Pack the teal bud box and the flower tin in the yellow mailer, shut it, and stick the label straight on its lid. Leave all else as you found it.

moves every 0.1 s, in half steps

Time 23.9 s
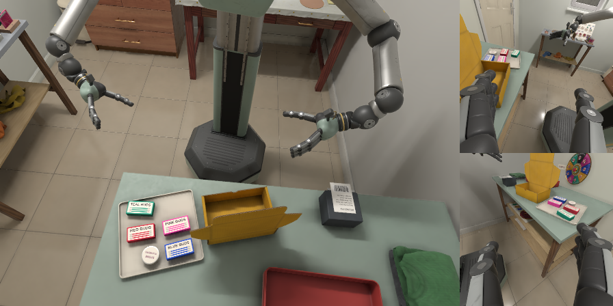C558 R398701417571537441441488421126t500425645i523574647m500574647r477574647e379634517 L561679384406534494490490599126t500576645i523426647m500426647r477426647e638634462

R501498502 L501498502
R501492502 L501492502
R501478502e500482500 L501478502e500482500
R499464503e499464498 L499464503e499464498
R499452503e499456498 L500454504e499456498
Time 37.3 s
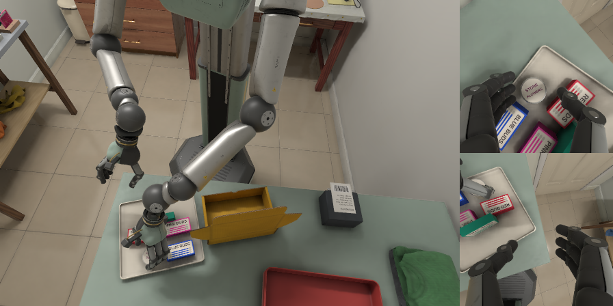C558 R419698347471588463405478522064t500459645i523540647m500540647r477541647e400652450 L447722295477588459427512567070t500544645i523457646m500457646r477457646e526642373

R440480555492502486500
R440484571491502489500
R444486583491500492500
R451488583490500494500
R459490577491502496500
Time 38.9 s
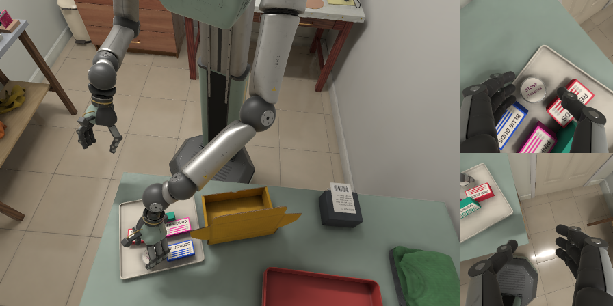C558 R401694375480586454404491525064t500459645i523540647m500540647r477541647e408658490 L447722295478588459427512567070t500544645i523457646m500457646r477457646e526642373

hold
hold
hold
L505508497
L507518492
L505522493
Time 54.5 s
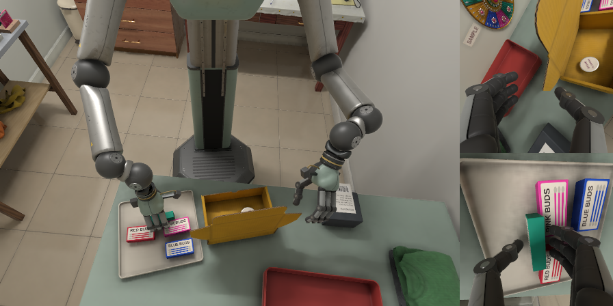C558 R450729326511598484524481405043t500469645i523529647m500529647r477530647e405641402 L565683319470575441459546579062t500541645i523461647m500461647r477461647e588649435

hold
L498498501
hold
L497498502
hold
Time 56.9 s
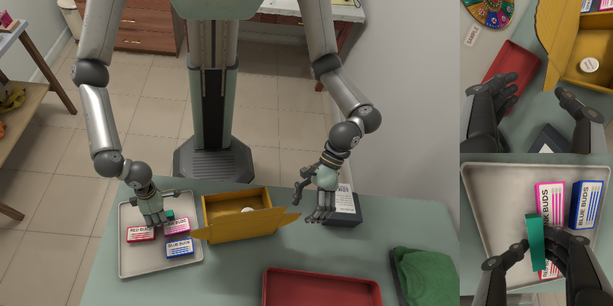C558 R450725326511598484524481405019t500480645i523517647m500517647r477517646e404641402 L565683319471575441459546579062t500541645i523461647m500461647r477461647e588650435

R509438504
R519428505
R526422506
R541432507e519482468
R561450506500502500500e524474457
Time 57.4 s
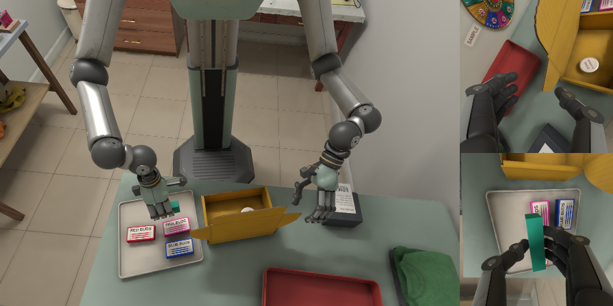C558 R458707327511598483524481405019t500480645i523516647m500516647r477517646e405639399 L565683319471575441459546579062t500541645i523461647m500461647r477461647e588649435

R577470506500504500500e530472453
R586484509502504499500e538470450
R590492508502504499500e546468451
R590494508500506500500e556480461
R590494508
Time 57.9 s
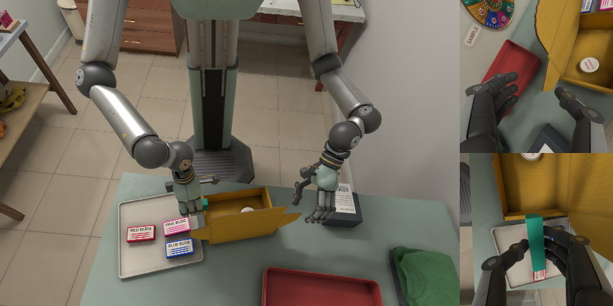C558 R482704328510598483519482404019t500480645i523516647m500516647r477517646e416632387 L565683319471575441459546579062t500541645i523461647m500461647r477461647e588649435

R588494509500504500500
R588494509500504500500
R587494508499504498500
R577494506499504498500
R557496507500504500500
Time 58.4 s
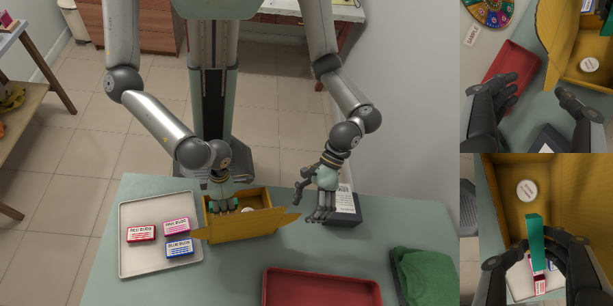C558 R505704330510598483515482403019t500480645i523516647m500516647r477517646e435631383 L565683319471575441459546579062t500541645i523461647m500461647r477461647e588649435

R535496505
hold
R499498503499500498500
hold
hold
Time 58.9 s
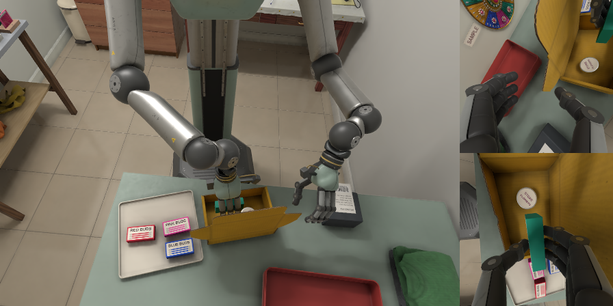C558 R508704330510598483515482403019t500480645i523516647m500516647r477517646e439630383 L565683319471575441459546579062t500541645i523461647m500461647r477461647e588649435

hold
hold
R497498502
hold
hold
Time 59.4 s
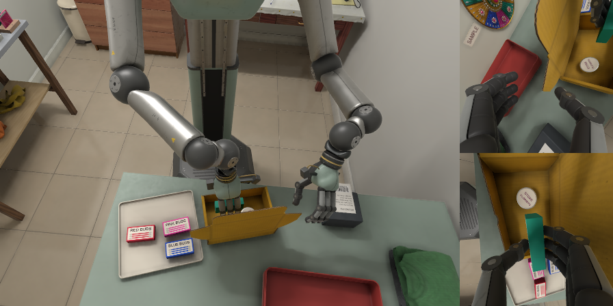C558 R508704330510598483515482403019t500480645i523516647m500516647r477517646e439631383 L565683319471575441459546579062t500541645i523461647m500461647r477461647e588649435

hold
R497512499
R500530496
R500548493 L498498501
R501558490
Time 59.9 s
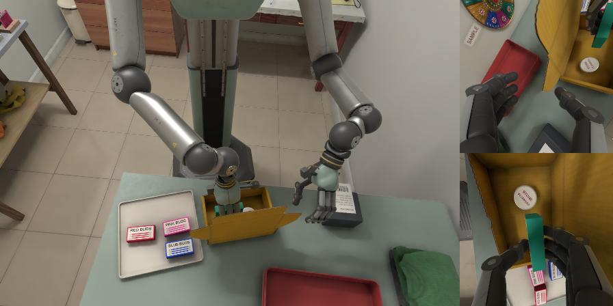C558 R508712328509598483515482403019t500480645i523516647m500516647r477517646e440631384 L565683319471575441459546579062t500541645i523461647m500461647r477461647e588649435

R500558493
R500554496
R499552498
R498546501
R498534501
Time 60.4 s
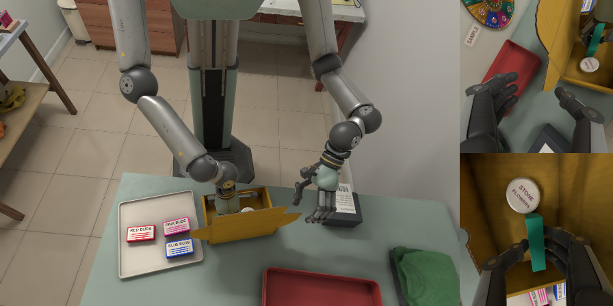C558 R508727327510598483515482403019t500480645i523516647m500516647r477517646e444633385 L565683319471575441459546579062t500541645i523461647m500461647r477461647e588649435

R498526501500500500500
R498512501
hold
hold
hold
Rt500508497i500496499m500496499r500496499 Lt500498500i500502500m500502500r500502500
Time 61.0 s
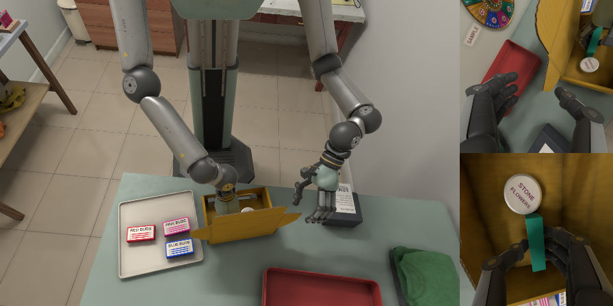C558 R508729327509598483515482403019t500480645i523516647m500516647r477517646e446633386 L565683319471575441459546579062t500541645i523461647m500461647r477461647e588649435

R498496504t500503499i500499500m500499500r500499500 Lt500495500i500505500m500505500r500505500
Rt500499500i500501500m500501500r500501500 Lt500491500i500509500m500509500r500509500
R499494503 Lt500495500i500505500m500505500r500505500
R499480503t500499500i500501500m500501500r500501500 Lt500495500i500505500m500506500r500505500
R497462502t500499500i500501500m500501500r500501500 Lt500498500i500501500m500501500r500501500
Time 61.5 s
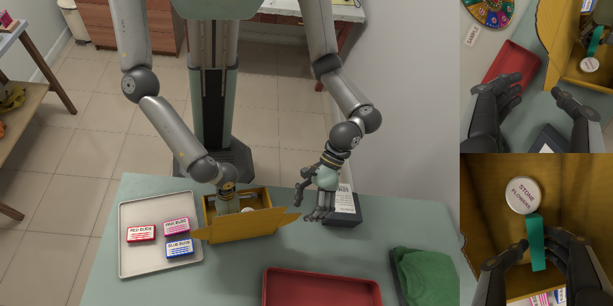C558 R509726327509598483515482403022t500478645i523518647m500518647r477518647e445633386 L565683319471575441459546579048t500534645i523469647m500468647r477468647e588649435

R496444505t500497500i500503500m500503500r500503500e483488487 Lt500496499i500502499m500503499r500502499
R493432508t500493500i500507500m500507500r500507500 Lt500498500i500501500r500502500
R489422513499500498500t500492500i500509500m500509500r500508500 Lt500499500r500501500
R482418517498500497500t500495500r500507500 Lt500496499i500502500m500503500r500502500
R461424508497502490500 Lt500499500i500501500m500501500r500501500
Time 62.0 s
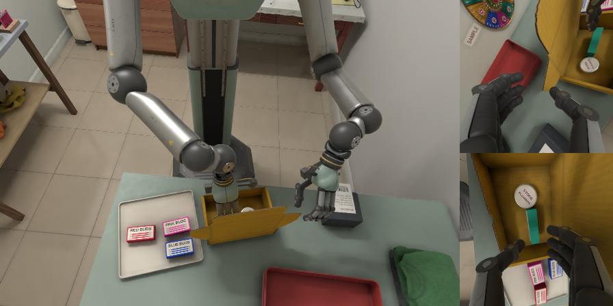C558 R506707329512598481514480403038t500471645i523527647m500527647r477526647e437632384 L565683319470575441459546579041t500531645i523470646m500471646r477470647e588650435

R439434494496502484500 Lt500498500
R420438486494502481500 Lt500494500i500503500m500502500r500503500
R413436481492504477500 Lt500499500i500501500m500501500r500501500
R413438481493504476500 Lt500496499i500503500m500503500r500503500
R419442479493504476500 Lt500502500i500500501m500499500r500500501
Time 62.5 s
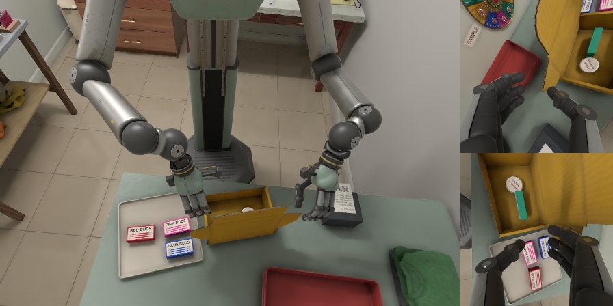C558 R485690324530592474506471405039t500471645i523528647m500528647r477527647e411633390 L565683319471575441459546579036t500527644i523473646m500473646r477472647e588649435

R436452470492504477500 Li500500501r500500501
R456464456492504477500 Li500499500r500499500
R484482440493502479500
R504496431492502482500
R512500440494502485500
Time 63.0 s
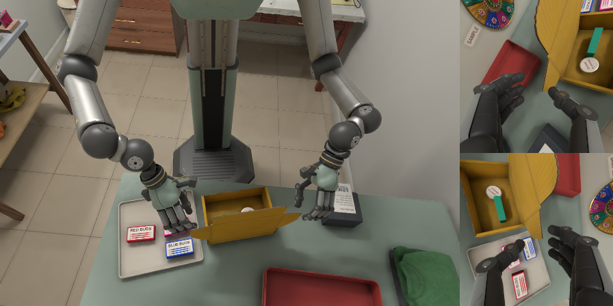C558 R478683311545583467498464407039t500471645i523528647m500528647r477527647e402632393 L565683319471575441459546579039t500529645i523472647m500472646r477472647e588649435

R511502459496502489500
R508500482
R501498497
hold
hold
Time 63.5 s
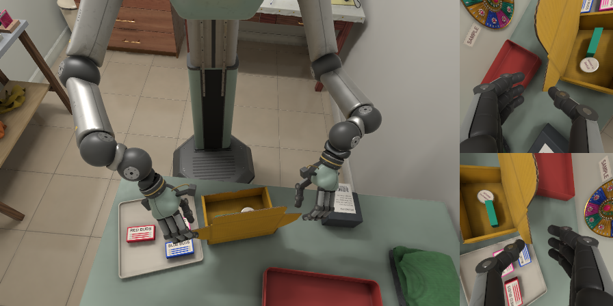C558 R480684305549580465495462408039t500471645i523528647m500528647r477527647e404632392 L565683319471575441459546579039t500529645i523472647m500472646r477472647e588650435

R499498503
hold
L501498502
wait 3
R505510504t500504500i500496500m500496500r500496500 L495508503t500497500i500504500m500503500r500504500
R512522505t500506500i500494500m500494500r500495500 L488520502t500496500i500505500m500505500r500505500
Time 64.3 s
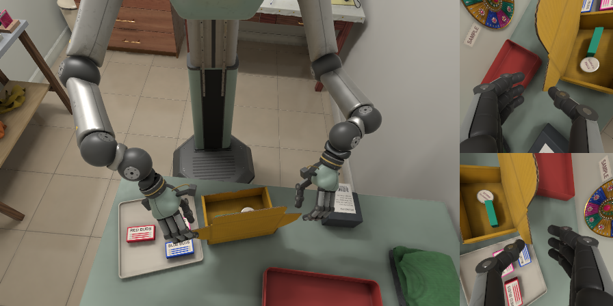C558 R480684305549580464495462408039t500471645i523528647m500528647r477527647e404632392 L565683319471575441459546579039t500529645i523472647m500472646r477472647e588650435

R516530507500502500500r500495500 L482528501i500505500r500505500
R516532507t500506500i500494500m500494500r500495500e511506503 L482530501t500496500i500505500m500504500r500505500
R516530507t500503499i500498499m500498499r500498499 L482528501t500496500i500505500m500504500r500505500
R512520505t500506498i500497499m500497499r500497499 L485522502t500496500m500504500
R506512503t500501500i500498500m500498500r500498500 L492512502t500501500i500501500m500499500r500501500
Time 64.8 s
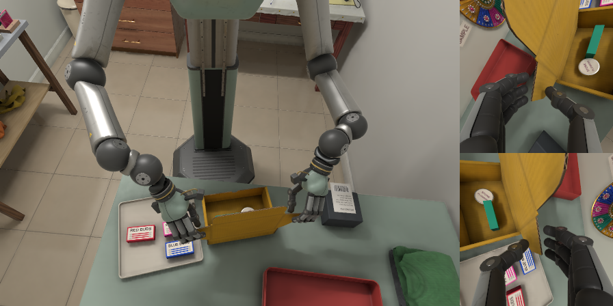C558 R484693306548580464494462408024t500479645i523520646m500520646r477521646e407635393 L560692319470575441459546579027t500523644i523480647m500479646r477480647e585651437

Rt500503499i500498500m500498500r500499500 Lt500497500i500502500m500501500r500502500
R499498503t500505499i500497500m500497500r500498500 Lt500500501i500501500r500501500
Rt500499500i500500501m500500501r500501500 L499498503t500499500m500501500
Rt500499501i500499500m500499500r500499500 Li500501500r500501500
Rt500502501i500496500m500496500r500496500 Lt500496500i500505500m500504500r500505500
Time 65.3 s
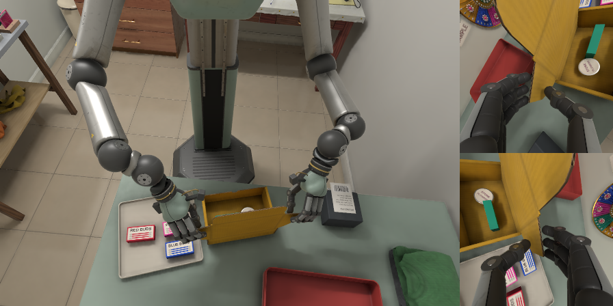C558 R484693306548580464494462408020t500481644i523518647m500518647r477520646e407635394 L560692319471575441459546579025t500522645i523481647m500479646r477481647e585652437

Ri500494500m500494500 Lt500495500
Rt500504500r500496500 Li500505500m500504500r500505500
Rt500504500i500495500m500495500r500496500 Lt500495500i500505500m500504500r500505500
Rt500504501i500494500m500494500r500496501 Lt500495500i500505500m500504500r500505500
Rt500504501i500494500m500494500r500496501 Li500505500m500504500r500505500
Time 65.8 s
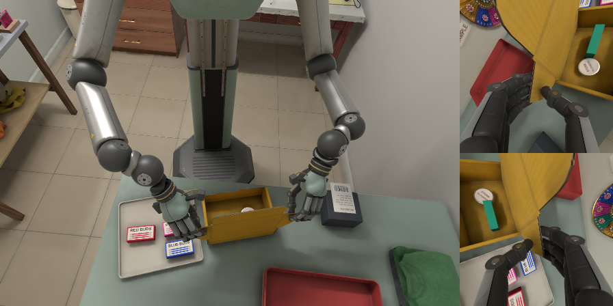C558 R484693306548580464494462408007t500486645i523510647m500510647r477513647e407635394 L560692319471575441459546579012t500516645i523489647m500485646r477489647e585652437

Rt500505500i500494500m500494500r500495500 Lt500495500i500505500m500504500r500505500
Rt500506500i500495500m500494500r500494500 Lt500495500i500505500m500504500r500505500
Rt500502499r500494499 Li500505500m500504500r500505500
Rt500501499i500499499m500499499r500494500 Lt500501500i500502500m500505500r500502500
Rt500504498i500497498m500496498r500499499 Lt500501500i500500499r500501499
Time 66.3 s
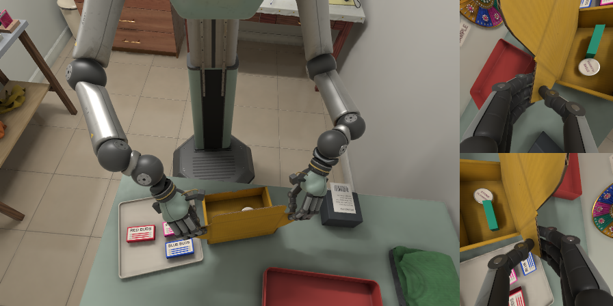C558 R484693306548580464494462408002t500487646i523507647m500507647r477507647e407635394 L560692319471575441459546579004t500513645i523493647m500491646r477493648e585652437

Rt500508497i500496498m500495498r500499499 Lm500505500
Rt500512495i500494498m500494498r500498498 Lt500498499i500502499m500500499r500502499
Lt500494498i500504499m500501499r500504499
Rt500510496 Lt500491497i500506499m500502499r500506499
R499498503500502500500m500494497 L499498503t500491496i500506498m500503498r500506498
R500498507499508498500 L498498508500494500500m500504499
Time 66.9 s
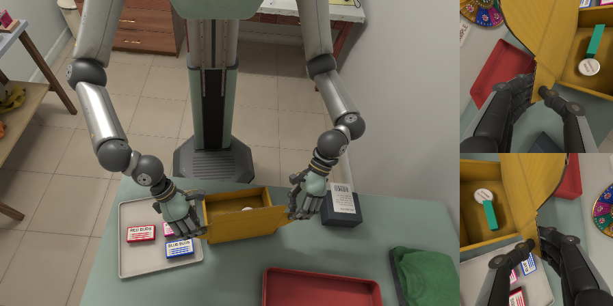C558 R484693306548580464494462408000t500489645i523506647m500506647r477508646e407635394 L560692319471575441459546579001t500512645i523494647m500493646r477494647e585652437

R499498514499514498500 L496500514498484501500
R498500524501522497500 L492500523499476503500t500492497
R497500532501530495500 L489500529499468505500
R499500535502534492500i500496498r500495498 L487500530499464505500
R501502534503536489500 L487502530498464508500
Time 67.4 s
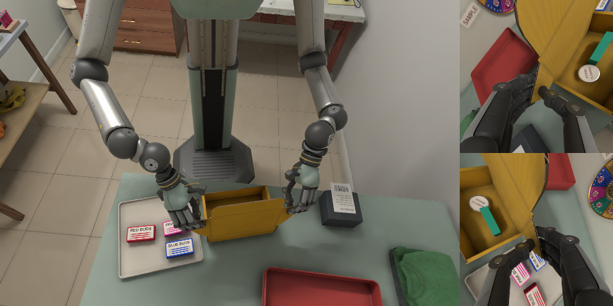C558 R484694312542579455472464411000t500490645i523504646m500506647r477510647e404641403 L558692324483574435440544567001t500512645i523496646m500493646r477492648e579656448

R503504530504536486500 L485504527498464513500i500503499r500508497
R508506530505534485500i500498499r500493497 L483506526498466513500
R510508529504532484500 L481506523496466514500
R509508527504532484500 L482508522497466515500r500510496
R510508526503532482500e502520536 L480508518496466516500
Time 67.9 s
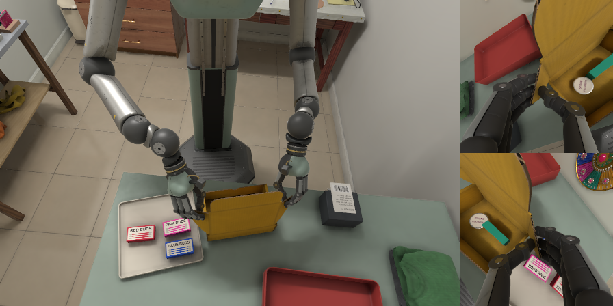C558 R484695319535576445441473424000t500490645i523505646m500506647r477509646e404648415 L555694331496572431417537543000t500511644i523496646m500493646r477492647e573659460

R513510523501532481500 L481508515493466516500e489504520
R514510520499532482500 L482508513493468516500e490502515
R514510520499534482500i500496499r500496499 L482508513493466516500i500504498r500506498
R514508520498532480500 L481506511490466515500
R513508518498532480500 L481508511490466515500
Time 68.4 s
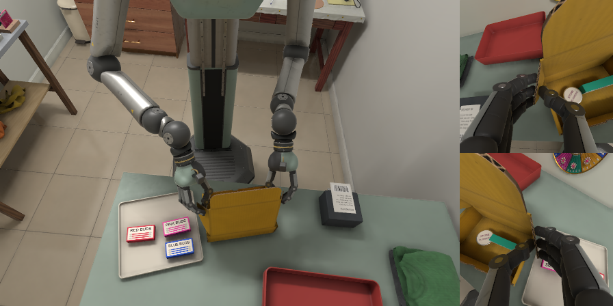C558 R487697324529570435417485447000t500490645i523505647m500506647r477508646e405652424 L551696334508568427404525513000t500511645i523495646m500494646r477494647e568660465

R514510517498532480500 L481508511492466514500
R516510516497532483500 L483506510492466514500
R517508513496534484500 L483506507490466515500
R516508512496532484500 L482506505489466513500
R517508513495532482500e539512503 L482506505489466513500e447502484
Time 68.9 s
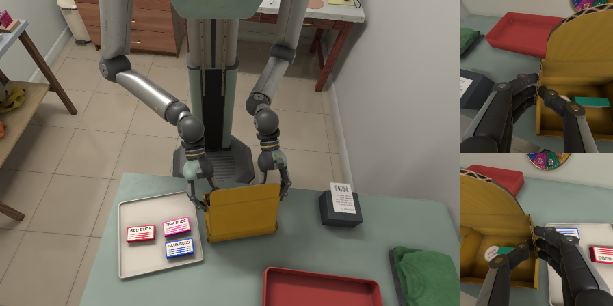C558 R490699327518564426403499475000t500490645i523505647m500506647r477508646e413656429 L547698337522564426403511480000t500511645i523495646m500494646r477494647e555661464

R514510513493530483500 L484506504488468511500
R513516515486524480500 L483510507483472510500
R506522519477514481500 L485516513475478509500
R501528522472502484500 L489522520469492506500
R497530523469492486500 L493526525466502501500
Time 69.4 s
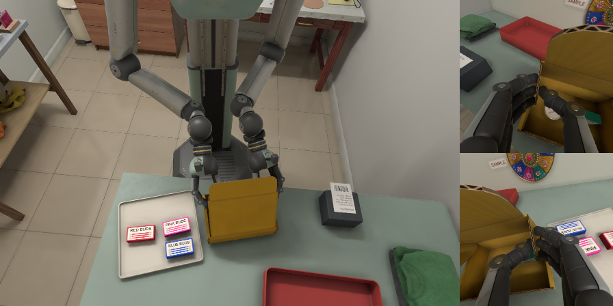C558 R491703331515550414401514490000t500490645i523504647m500506646r477508646e417658435 L544702339532552421409496460000t500511645i523495646m500494646r477494647e547661468

R496532521467484491500 L497528523466510497500
R494532517467480496500e474494503 L498528520468516493500
R494528513470478501500 L503526517472520488500
R492524509476476507500 L505522513479520484500
R492516507482480508500 L503514510485516486500
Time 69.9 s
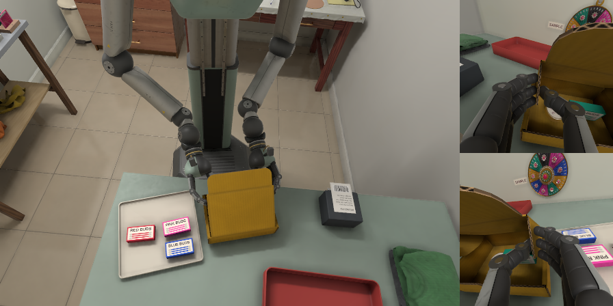C558 R489710335532525409405511470000t500489645i523504647m500506646r477508646e411657436 L544709344523527407403495475000t500511645i523495646m500494646r477495647e557660475

R496510505488486507500r500498500 L502506508491512489500
R498506504 L501502506
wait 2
L500498500
hold
Li500506498m500501500r500504499
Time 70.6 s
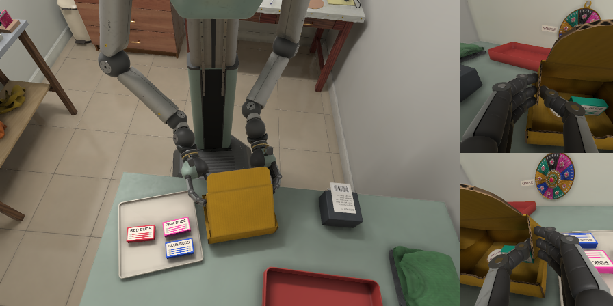C558 R489711336537522410407507464000t500489645i523505647m500506646r477507646e409656436 L544710345519523405402499480000t500511645i523495646m500494646r477495647e560660475

Rt500505498i500498499m500498499r500499500
Rt500501500i500499500m500499500r500499500
R499500503t500499500i500501500m500501500r500501500
R499500505
R497498515t500499499i500502500m500501500r500502500
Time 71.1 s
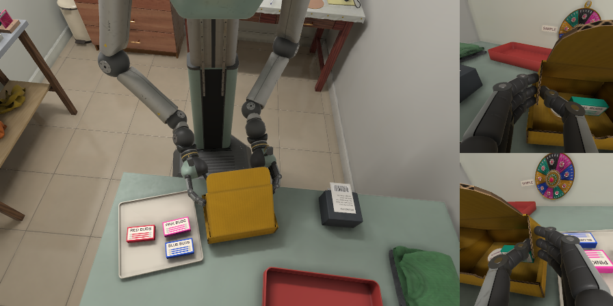C558 R488711336537522410407506464002t500487646i523506647m500507647r477508646e408656436 L544710345519523405402499480000t500512645i523496646m500494646r477494647e560660475

R495494531t500499499m500502500r500502500
R489490545499498503500t500495499i500506499m500506499r500506500
R484484557498498508500t500493499i500511499m500511499r500509500e466490524
R480478558496496516500t500490500i500513500m500512500r500512501e458486519
R481476543493494525500t500489500i500513501m500512501r500513501e458484510 Li500503498m500501499
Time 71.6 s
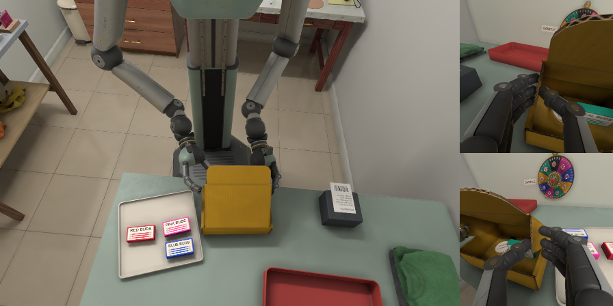C558 R485708348537523410408500461018t500481645i523515646m500516646r477517646e401654442 L544710345519523404402499480000t500512645i523497646m500494646r477494647e560660475

R481474532492492530500t500488499i500511500m500510500r500511500
R480474530494490533500t500491499m500507500r500506500
R481472527494490533500r500502500
R484470525492492534500t500501498
R491466521492492534500t500504499
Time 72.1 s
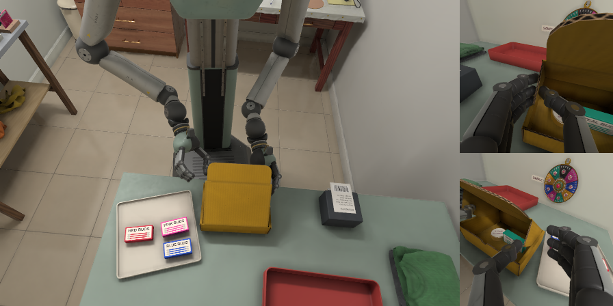C558 R480701356536530412416469455041t500467645i523526646m500526646r477526647e391649443 L544710345519523405402499480000t500512645i523496646m500494646r477493648e560660475

R498462517492490534500t500505500 Lr500507497
R501460513492490534500
R501460513492490534500
R502460512493490532500e491492489
R502460512494492533500e496496489
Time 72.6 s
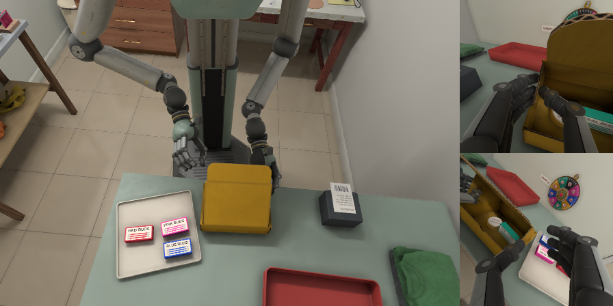C558 R480690359534535413435442451037t500472645i523526646m500526646r477526647e387647442 L544710345519523405402499480000t500512645i523496646m500494646r477493647e560660475

R508464509492492534500
R520470507492490534500
R530478504492490534500
R536486502494492533500
R539490500494492533500
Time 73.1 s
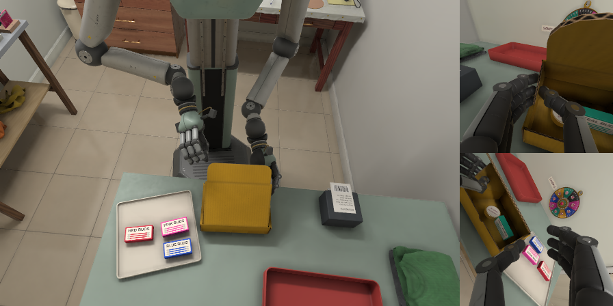C558 R486684360529540413462422451037t500472645i523526646m500526646r477526647e393651440 L544710345519523405402499480000t500512645i523496646m500494646r477493647e560660475

R541492499492490534500
R543490498492490534500
R541492499492490534500e560522489
R539492500494490533500e559518487
R538492499493492532500e562518499
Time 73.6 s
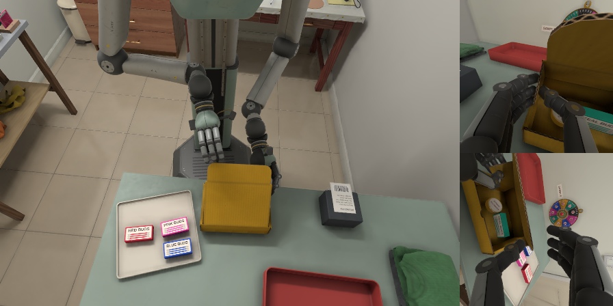C558 R497682360523543413494411454037t500472645i523526646m500526646r477526647e409657438 L544710345519523405402499480000t500512645i523496646m500494646r477493647e560660475

R533492497494494526500e556516514
R525494499496494521500e542512517
R513496502498496513500e526506513
R504498502
hold
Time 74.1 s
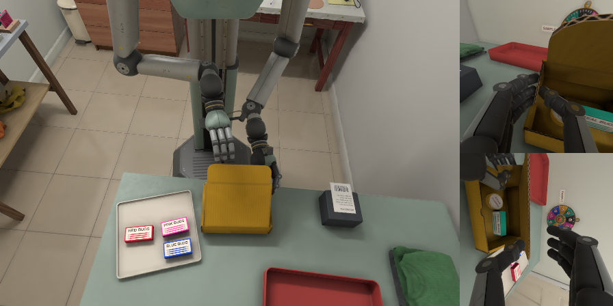C558 R502681359520544413510410457037t500472645i523526646m500526646r477526647e419660441 L545710345519523405402499480000t500512645i523496646m500494646r477493647e560660475

hold
R503500505497506499500t500503500i500497500m500497500r500496500 Lt500487494i500505498m500503499r500510495
R505504509495514499500t500507500i500493500m500494500r500493500e542510533 Lt500482491i500507497m500506498r500513494
R510510513495520499500t500510500i500490500m500490500r500490500e565512553 Li500508497
R511514512496524500500t500510500i500495500m500490500r500495500e574508557
